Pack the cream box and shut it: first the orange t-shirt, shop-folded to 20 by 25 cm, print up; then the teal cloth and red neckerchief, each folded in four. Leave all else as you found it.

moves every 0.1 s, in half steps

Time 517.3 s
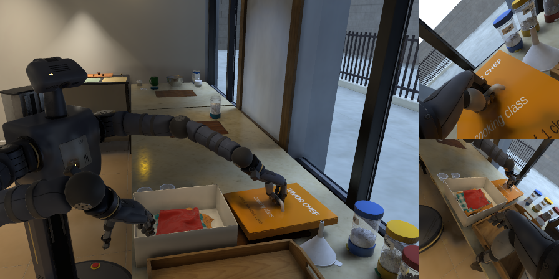C520 R451618413484598515570500571083t515498625i521596625m504596625r487596622l472596607e368591394 L564649504517599499402517490000t516454622i521446625m504452624r488446620l473445609e473596557

L500484503503502500500
L499486501503504500500
L499486501503504500500i498513494
L500488503503502500500
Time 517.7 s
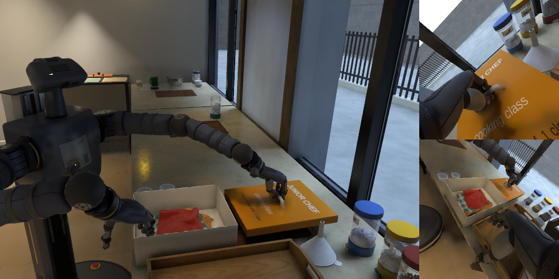C520 R451618413484598515570500571083t515498625i521596625m504596625r487596622l472596607e368591394 L564646504517599501402517492000t516454622i522446625m504452624r488446620l473445609e473595558

L500492503
hold
hold
hold
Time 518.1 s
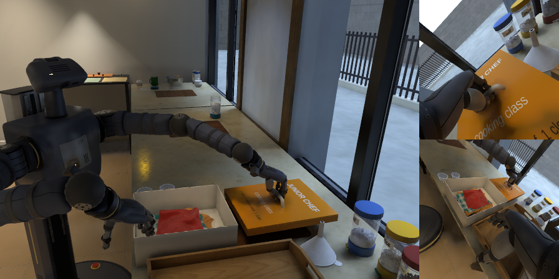C520 R451618413484598515570500571083t515498625i521596625m504596625r487596622l472596607e368591394 L565645504517599501402517493000t516454622i521446625m504452624r488446620l473445609e473594558

L499490499
L499480499
L499470499
L499464501l501500500
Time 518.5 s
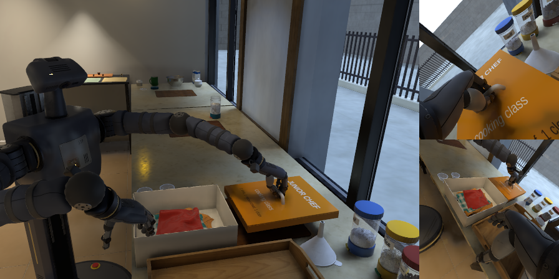C520 R451618413484598515570500571083t515498625i521596625m504596625r487596622l472596607e368591394 L564641504517599501402517493000t516454622i521446625m504452624r488446620l473445609e473593558

L499460501501500501500
L499458501
L497460500
L497462500e496478498
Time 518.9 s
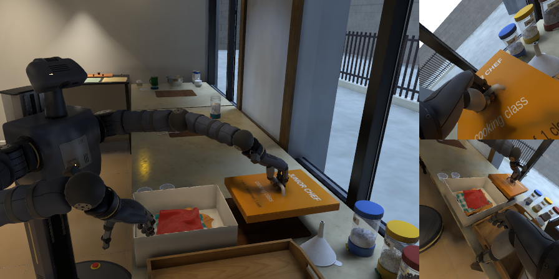C520 R451618413484598515570500571083t515498625i521596625m504596625r487596622l472596607e368591394 L564633504516599502402516493000t516454622i521446625m504452624r488446620l474445609e473589557

L494464497l499500500e496478498
L489466497e497478506
L476472495503502500500e500476517
L468474492l501501500e498472521
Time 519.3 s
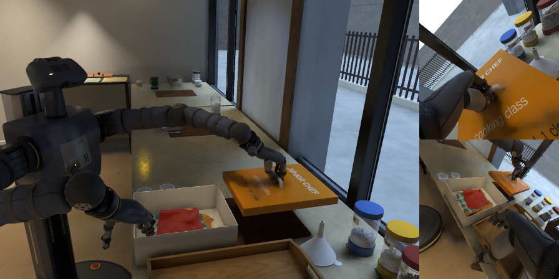C520 R451618413484598515570500571083t515498625i521596625m504596625r487596622l472596607e368591394 L561627503516599503402516494000t516454622i521446625m504452624r488446620l472444610e472584559

L463482491
L463490491
L463496491i499514494
L465498489
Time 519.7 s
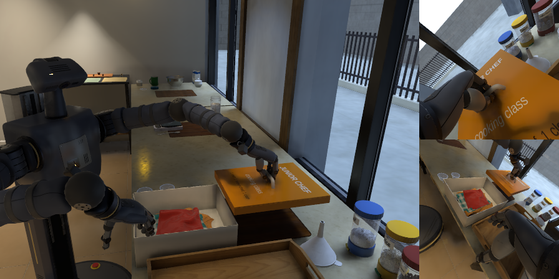C520 R451618413484598515570500571083t515498625i521596625m504596625r487596622l472596607e368592395 L553625501517599503402517494000t516454622i521446625m504452624r488446620l473444610e472580563

L465498489500500503500l500501500
L463498491
L462498489
L464498488
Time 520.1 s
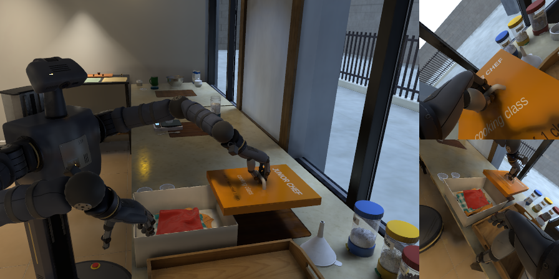C520 R451618413484598515570500571083t515498625i521596625m504596625r487596622l472596607e368592395 L545625499516599503401516494000t516454622i522446625m504452624r488446620l473444610e472578566

L462498489
L461498488
L461498488
L461500488
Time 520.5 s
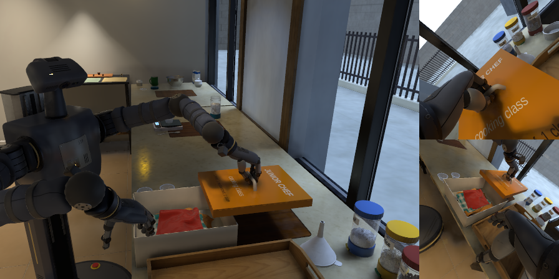C520 R451618413484598515570500571083t515498625i521596625m504596625r487596622l472596607e368592395 L537625496516599503401516494000t516454622i522446625m504452624r488446620l473444610e472576567

L462500489500500503500
L461500488e496486501
L461498488l501502499
L459498486
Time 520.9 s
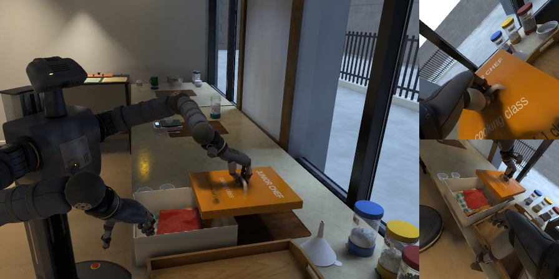C520 R451618413484598515570500571083t515498625i521596625m504596625r487596622l472596607e368591394 L530625494515599503401515494000t516454622i522446625m504452624r488446620l473445610e471574568

L461498488l501501499
L461500488
L461500488l500499500
L459498489l500499500
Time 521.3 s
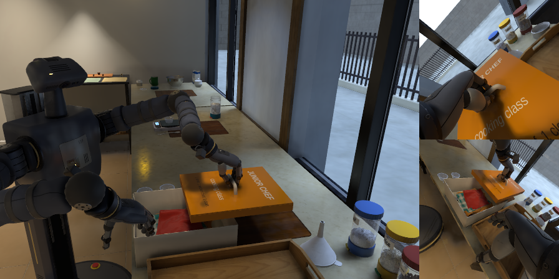C520 R451618413484598515570500571083t515498625i521596625m504596625r487596622l472596607e368591394 L520625491515599502401515494000t516454622i522446625m504452624r488446620l474444609e471573567

L459498489
L458498488500500503500
L459500486e495490491
L461500488l501500500e493488490
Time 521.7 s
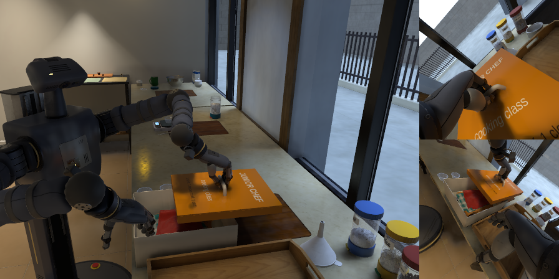C520 R451618413484598515570500571083t515498625i521596625m504596625r487596622l472596607e368591394 L513625488514599502401514494000t516454622i522446625m504452624r488446620l473443609e470572566

L459500489e495490491
L459498489
L461498488
L459500489
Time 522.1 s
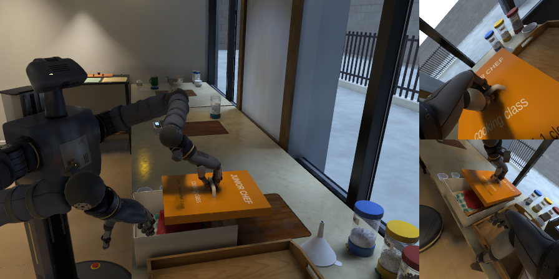C520 R451618413485598515570500571083t515498625i521596625m504596625r487596622l472596607e368591395 L504625486514599502401514494000t516454622i522446625m504452624r488446620l474443610e469570564

L461500491
L461498491500500503500
L461498491
L461500491
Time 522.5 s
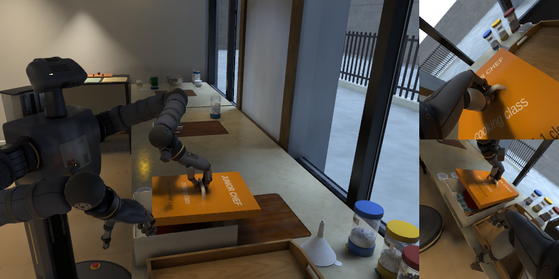C520 R451618413484598515570500571083t515498625i521596625m504596625r487596622l472596607e368591395 L496625484513599502401513494000t516454622i522446625m504452624r488446620l474443610e468569561

L461502491
L461504491i498514493e493492484
L462506492e493492484
L462508492e495496486
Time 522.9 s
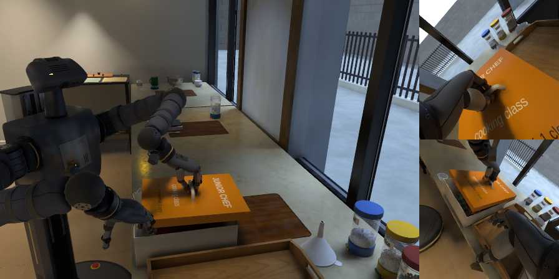C520 R451618413485598515570500571083t515498625i521596625m504596625r487596622l472596607e368591394 L486626481513599502401513494000t516454622i521447624m504452624r488446620l474443610e467568558

L465508492l499500500e495498483
L469508494
L476504495
L483504497l501501500
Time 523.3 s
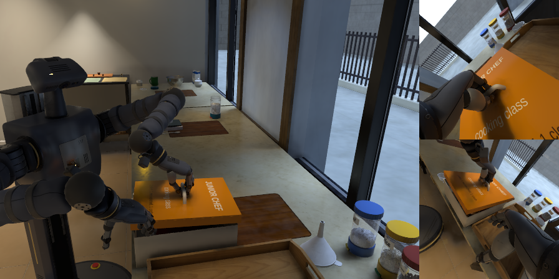C520 R451618413485598515570500571083t515498625i521596625m504596625r487596622l472596607e368591394 L480628480513599502401513494000t516454622i521447624m504452624r488446620l473442610e466568555

L490502498
hold
hold
Ll500501499
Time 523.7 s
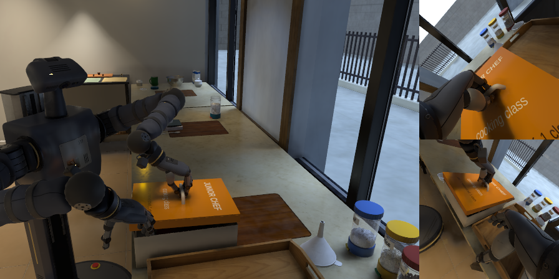C520 R451618413485598515570500571083t515498625i521596625m504596625r487596622l472596607e368591394 L480628480512599502401513494000t516454622i521447624m504452624r488446620l474443610e466568555

hold
hold
L500500500501500499500l499499500
L500500500501498499500
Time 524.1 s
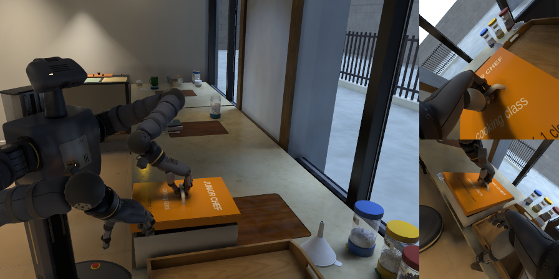C520 R451618413485598515570500571083t515498625i521596625m504596625r487596622l472596607e368591394 L480628480513599503401513494000t516454622i521447624m504452624r488446620l474443609e466568554

L497500500503498500500
L497502500506498500500l501500500
L497502500504496499500
L500502500504496499500
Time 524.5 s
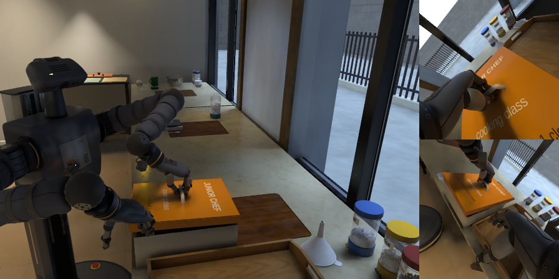C520 R451618413485598515570500571083t515498625i521596625m504596625r487596622l472596607e368591394 L479629480513599506401514491000t516454622i521447624m504452624r488446620l474441609e465568552

L500500500506498500500
L499500501506498500500i498513495l499501500
L497502500i498514494l499500500
L500500500501498499500
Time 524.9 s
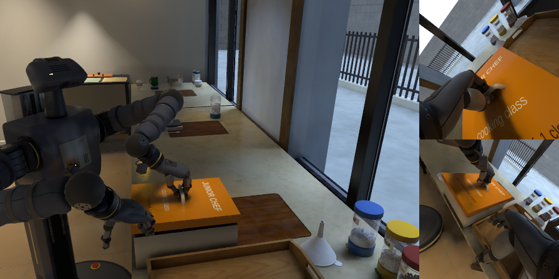C520 R451618413485598515570500571083t515498625i521596625m504596625r487596622l472596607e368591394 L479630480513599509401514491000t515454622i519446625m504452624r488446620l473442609e465568551

L500500500i500514494l500501499
hold
hold
Li500515493l500499500
Li500514494
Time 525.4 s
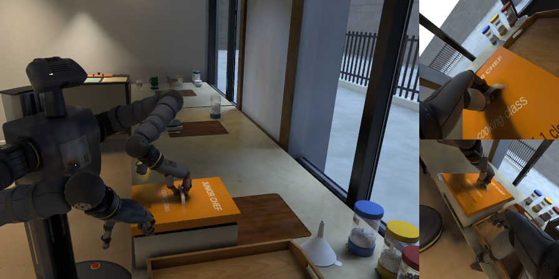C520 R451618413485598515570500571083t515498625i521596625m504596625r487596622l472596607e368591394 L479630480513599510402514490000t515454622i520446625m504452624r488446620l473443609e465568550

hold
L499498501
L498498504501498501500
L498500504
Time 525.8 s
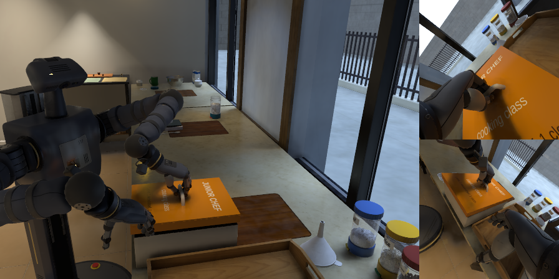C520 R451618413485598515570500571083t515498625i521596625m504596625r487596622l472596607e368591394 L479630480513599510402514490000t515454622i519446625m504452624r488446620l473442609e465568550

Li500515493r500499501
L499502501
L499504501i501514494r500501500
L499508501
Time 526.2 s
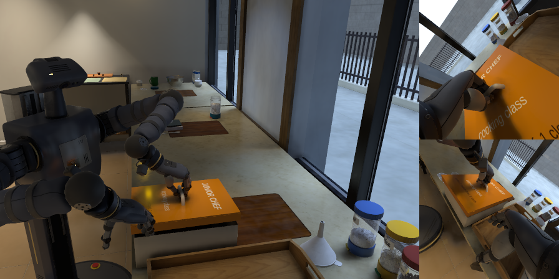C520 R451618413485598515570500571083t515498625i521596625m504596625r487596622l472596607e368591394 L479630481513599510402514489000t515454622i519446625m504452624r488445621l473442609e465569550

L500508500
L500508500
L500508500r500501500
L499508501
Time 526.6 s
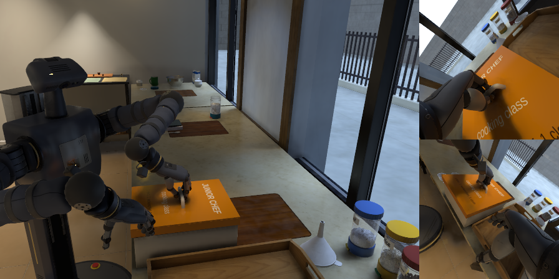C520 R451618413485598515570500571083t515498625i521596625m504596625r487596622l472596607e368591394 L479632481513599510402514489000t516454622i522446625m504452624r488447621l473442609e465570550

L499506501
Lr500501500
L500500500i498515493r500500501
hold
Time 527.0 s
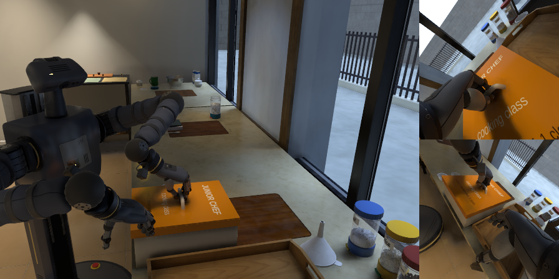C520 R451618413485598515570500571083t515498625i521596625m504596625r487596622l472596607e368591394 L479633481513599510402514489000t516454622i523447625m504453624r487447621l473442609e465570550

Li497513494r500502499
Lr500503499
hold
L500498500i498515493r501500500
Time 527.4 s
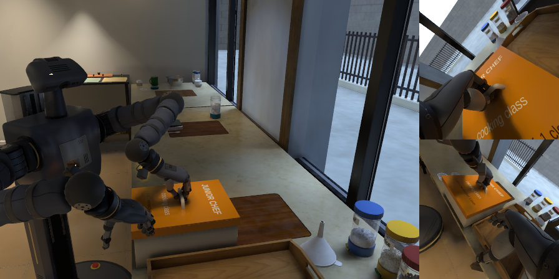C520 R451618413485598515570500571083t515498625i521596625m504596625r487596622l472596607e368591394 L479633481513599510402514489000t515454622i521446625m504453624r487449621l473442609e465570550

L500498500500498500500
hold
L500502500
L500504500r499500500
